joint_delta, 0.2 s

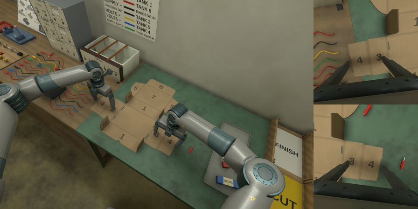R joints 98 27 -106 93 -83 75 -107, 641 -106 884, 0 5 -100, -15 -99 -4, 128. L joints 88 42 -89 78 90 -88 28, 704 315 886, -1 -4 -100, -15 -99 4, 128. Torso joints 652. Base. Camera 244 -118 1687, 59 14 -80, 36 -93 10

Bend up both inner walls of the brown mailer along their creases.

R489494496501485489506500 L488499499506493511506501 B500500500
